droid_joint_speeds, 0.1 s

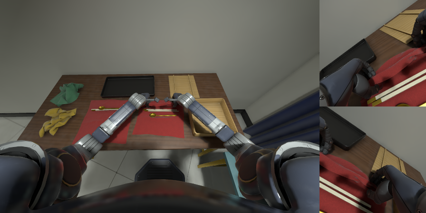R joints 40 37 -81 83 14 -57 47, 550 -106 14, 2 10 -99, 100 0 2, 23, tips 15 30 124, 21 66 125, 5 70 124, -13 64 122, -28 66 110. L joints 34 32 -74 82 9 -59 45, 547 85 15, 2 -10 -99, -100 0 -2, 30, tips 15 -25 124, 21 -69 125, 4 -70 125, -13 -70 121, -28 -72 110. Torso joints 647. Base. Head 0 57. Camera 103 0 674, 54 0 -84, 0 -100 0

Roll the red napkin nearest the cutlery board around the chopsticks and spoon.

[0.02, -0.02, -0.01, 0.01, -0.02, 0.00, 0.00, 0.78, 0.002, 0.025, -0.008, 0.000, -0.018, -0.003, 0.000, -0.016, -0.001, 0.000, -0.011, 0.000, 0.000, 0.000, 0.000, 0.00, 0.00, 0.00, 0.00, 0.00, 0.00, 0.00, 0.70, 0.003, -0.022, 0.000, 0.000, 0.017, 0.003, 0.000, 0.000, 0.000, 0.000, 0.029, 0.000, 0.005, 0.029, 0.000, 0.000, 0.000, 0.000, 0.00, 0.00, 0.00]
